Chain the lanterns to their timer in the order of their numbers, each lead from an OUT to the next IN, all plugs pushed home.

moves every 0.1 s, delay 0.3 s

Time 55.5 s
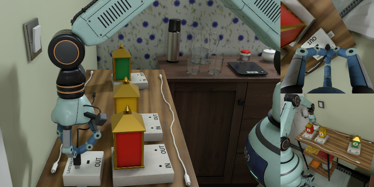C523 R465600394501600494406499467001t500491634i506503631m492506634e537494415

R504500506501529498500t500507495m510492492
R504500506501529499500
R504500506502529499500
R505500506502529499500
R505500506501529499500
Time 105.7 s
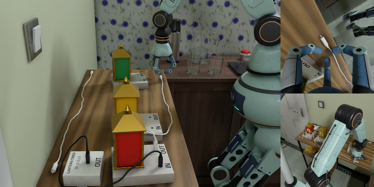C523 R525613571500600500554500416028t500478633i519511633m481511633e572479553

R499513499500501500500
R500513500
R500511500
R500506500
R500502500
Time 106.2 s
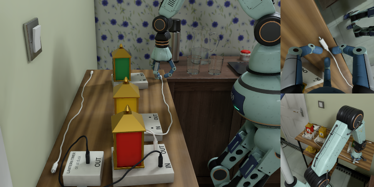C523 R525618571500600500554500416028t500478633i519511633m481511633e568483554

hold
hold
Rt500505500i496498500m504498500
hold
R500500500t500505500i496498500m504498500
Rt500504500i496498500m504498500
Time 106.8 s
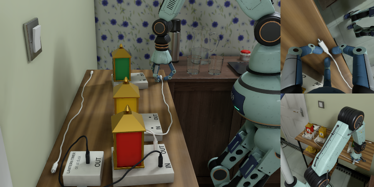C523 R525621571500600500553500415027t500478632i519511632m481511632e566484555

Ri496498500m504498500
Rt500503500i496498500m504497500
Rt500504500i496498500m504497500
Rt500499500i501500500m504497500
Rm504498500
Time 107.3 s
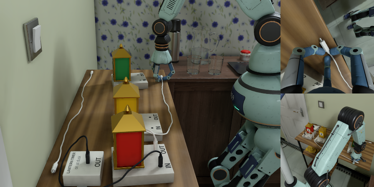C523 R525621571500600500553500415013t500485632i513508632m487508632e566484555

Rm504498500
Rm504498500
Rm504498500
Rm504498500
Rm504497500
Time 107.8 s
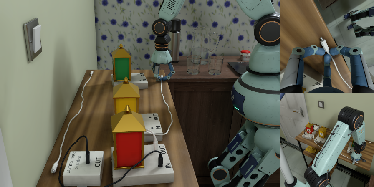C523 R525621571500600500553500415010t500485632i513507633m493504632e566484555

Rm504497500
Rt500502499i497499498m502499498
Rt500504498i494497497m504498496
Rt500504498
Rt500502499m503499497
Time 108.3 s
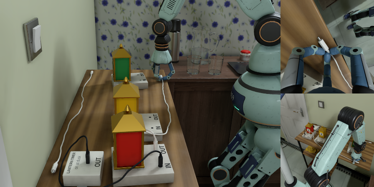C523 R525621571500600500553500415006t500485632i514507633m498501633e566484555

Rt500501500i496499498m503499498
hold
hold
Ri497499499m503500499
hold
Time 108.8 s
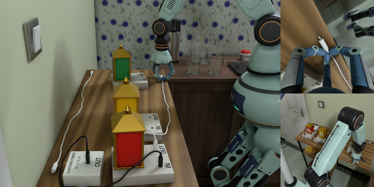C523 R525621571500600500553500415004t500487631i512506632m497501632e566484555

hold
hold
Rm503499498
Rt500502500i496499498
hold
Rt500502499
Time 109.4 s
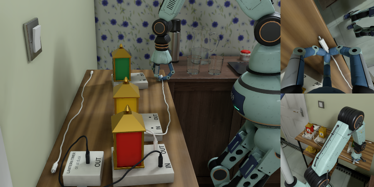C523 R525621571500600500553500415004t500487632i513506632m497501632e566484555

Ri495498498m504499498
hold
hold
Rt500502499m504499497
hold
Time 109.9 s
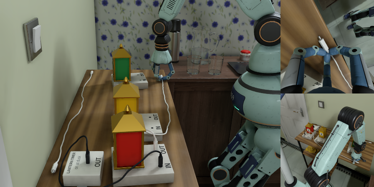C523 R525621571500600500553500415003t500488632i512506632m497501632e566484555

Rm504498497
hold
Ri495498497m505498497
hold
R500497500t500503499i494498497m506498496
R500492500
R506486495t500503498i493497496
R515481486499502500500t500503498
R522478476500507500500m506497495
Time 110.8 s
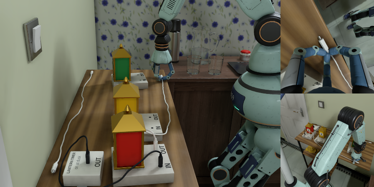C523 R525621571500600500553500415003t500488632i512506633m497501633e567484554

R526479467500514500500
R525481462500519500500
R523482459500523500500
R521484458499524499500
R518486457499525499500
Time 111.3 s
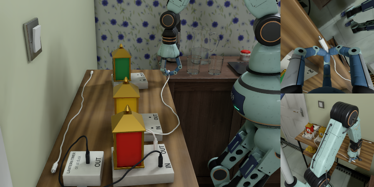C523 R533611561500600500544500410002t500489632i512506633m497500633e577474548

R515487454500526502500
R513488453501526506500
R511489454500526508500
R508491457500524510500
R504493461500522510500
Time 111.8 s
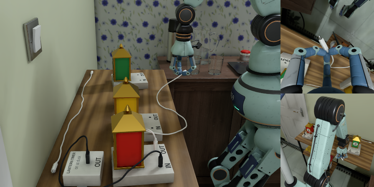C523 R544602538498600501499501400002t500489632i512506633m497500633e592466537

R502494462499521511500
R500495464498520512500
R499495464498520512500t500502499i495498497m505498497
R496496463497520513500m504499497
R493497463497519515500i495499498
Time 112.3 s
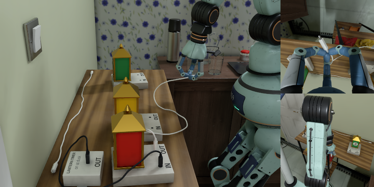C523 R548597515481598507457498410002t500489632i512506633m497500633e602463531

R491498461496520517500t500501499i496499498m504499498
R487498456495521520500
R482499453494520521500
R479500454493518521500t500502499i495498497m504499497
R476501457494514521500m505498497
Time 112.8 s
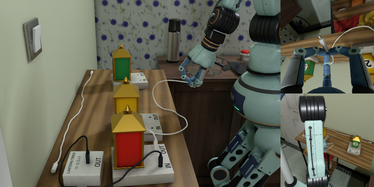C523 R545595495459590514431479431003t500489632i512506633m497501633e600465522

R472503459496510520500t500503499i494498497m506498496
R469505461499506519500t500503498i494497496
R466506464502502517500t500504498i493497496m507497495
R464507468503500513500
R461508471503500510500
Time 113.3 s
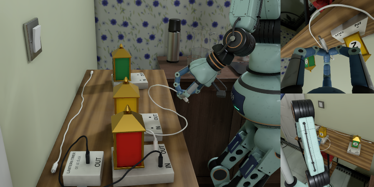C523 R532595471433571522428446456003t500488632i512506633m497501633e592476498

R461509476502500507500
R463511481
R472509488
R487504496
R497500501500500500500t500503498
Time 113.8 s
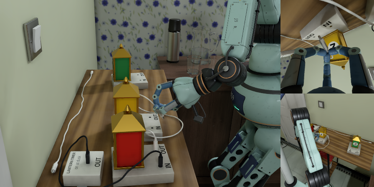C523 R512598453420553526441433455002t500489632i512506633m497501633e583493481

Rt500501499i495498497m504498497
Rm504499497
R499501501
Ri495499498
hold
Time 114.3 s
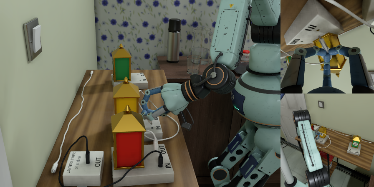C523 R505600450419553526441433455002t500489632i512506633m497500633e579498479

hold
hold
R501502498
R502504496500500499500
R501505497
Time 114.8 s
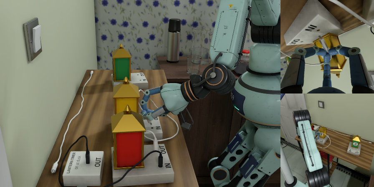C523 R505600450419553526441433455003t500488632i512506633m497501633e579498479

R499505500500500499500
R498505501
R498504501
R499504500
R501503500500500499500
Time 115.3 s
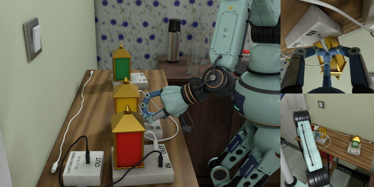C523 R505603449420554527440434455003t500488632i512506633m497501633e579499478

R502502500498500495500
R502501500496501491500
R502500500495502489500
R502500500494503489500
R503500500494503489500
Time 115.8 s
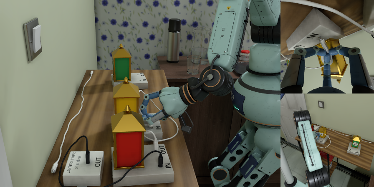C523 R505604449423558526437436456003t500489632i512507633m496501633e578499479

R503501500494502489500i496497497
R502501500495502489500
R502501500495502489500
hold
R501502500499500498500
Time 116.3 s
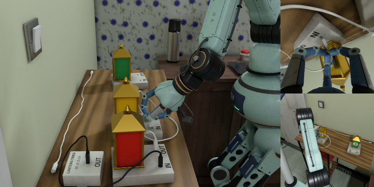C523 R506604449437575521423446466003t500489632i511508634m496502634e578494485

hold
hold
hold
R503502499498501494500t500503499i495496496m507496496
R505503499495502489500
R504503499494503487500m507495495
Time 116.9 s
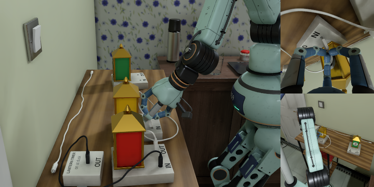C523 R507604449444581519419450469003t500489632i511508633m496502633e577492487

R504504499494503487500
R504505500494502487500
R504506500494502486500
R502506501494503486500
R502507501494503487500
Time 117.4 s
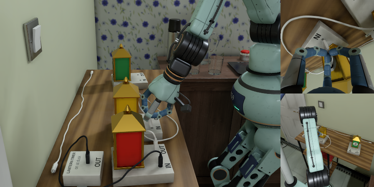C523 R509604448459590513410462476002t500490632i511508633m497503633e575491491

R503509501496502490500
R503511500497501493500i494496497
R503515500499500496500t500502499m507496497
R502516500i493495497m508495496
R502515500t500503498i492495496
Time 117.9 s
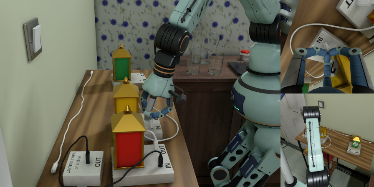C523 R510605447480598503403480483002t500491631i512507632m497502632e572491495

R501514500m509495495
hold
hold
R501506500m509495496
R501500500t500500501i496497498m503499498
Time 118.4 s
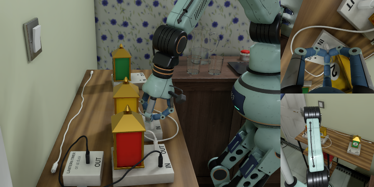C523 R511606447482598501403482484002t500490630i512507631m497502631e571492495

R500499500t500492501i503502500m492505501
R501499500t500487503i508505501m484510501
R504488499i510505502m483511502
R507473498t500494501m485510502
R512464497i503502501m494504501
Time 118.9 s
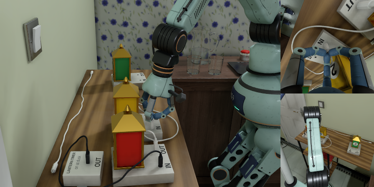C523 R511605447483598502403483484007t500486631i512507631m494502630e571491495

R516463496m499501500
R517466494m502499500
R516472493
R510483496
R504494499
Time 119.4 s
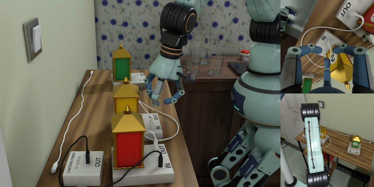C523 R517589445483598502403483483032t500477633i520512633m479513633e578484498

hold
hold
hold
hold
R498498510501495500500
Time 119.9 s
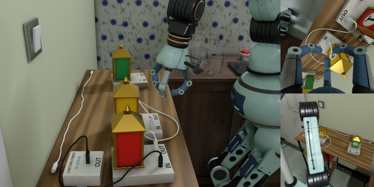C523 R521583444483599502403484483031t500477633i520512633m480512633e582480500

R494496520503489500500
R491495530505478500500
R488495537508468500500
R485497543510461500500
R481501548512458500500
R478506548512457500500
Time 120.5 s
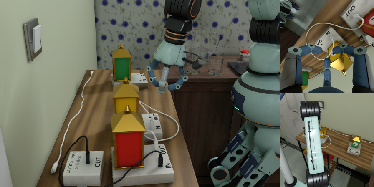C523 R519582452482598503407485465031t500477633i520512633m480512633e582478504

R477511546513456499500
R475512544513455498500
R475511542514456498500
R476510540514457498500
R476509539514457497500
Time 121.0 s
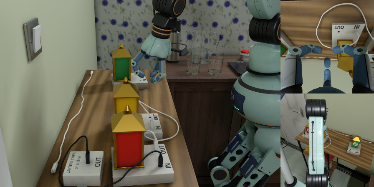C523 R508584477478597508459498409031t500477633i520512633m480512633e581475514

R476508539515456497500
R476507538515458497500
R478507536514460496500
R480506532513465496500
R484504527510475498500
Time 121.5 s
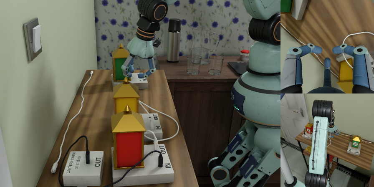C523 R494589499474596513539523411031t500477633i520512633m480512633e574478520

R487503521506485499500
R493502511
R498501504501499500500
hold
hold
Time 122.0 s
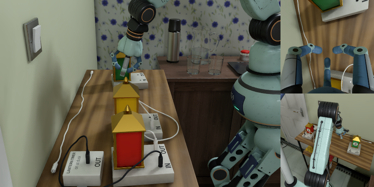C523 R484592516471594517580533451031t500477633i520512633m480512633e569481525

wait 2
Rt500503501i499499502m500500502
Rt500517506i499500510m500499510
Rt500534507i494499518m504497518
Rt500546499i493500518m505496519
Rt500538492i492500511
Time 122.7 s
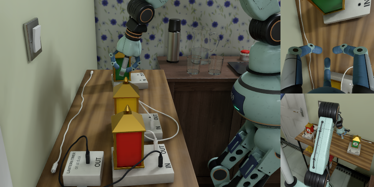C523 R484592517471594517581534452030t500477633i520512634m480512633e569481525

Ri494499503
Rt500508495i495498500m504497500
Rt500500501i497498499m503498499
Rt500492505i494495492m507496491
Rt500481511i498495476m505498476
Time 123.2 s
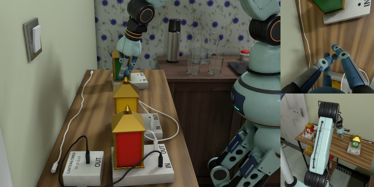C523 R484592517471594518581534452029t500529634i515513655m483509655e569481525

Rt500473513i505498460m499502461
Rt500477509i509502466m491506463
Rt500483507m494506478
Rt500490505i502504488m499503488
Rt500495502m498502496
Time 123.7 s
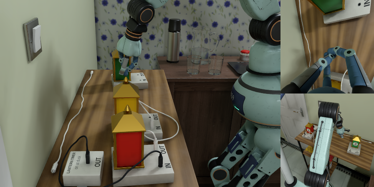C523 R484592517471594517581534452012t500521639i510504633m491503633e569481525

Rt500496501
Rm499501499 B504502500
B514509500
B528517500
R497502497 B539523499
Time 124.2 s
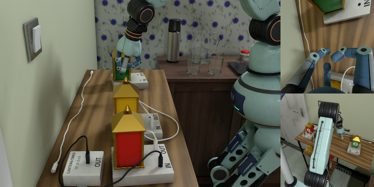C523 R484592517471594517581534452009t500501647i516509609m484509608e569481525

B542525499
B538523499
B529517500
B515509500
hold
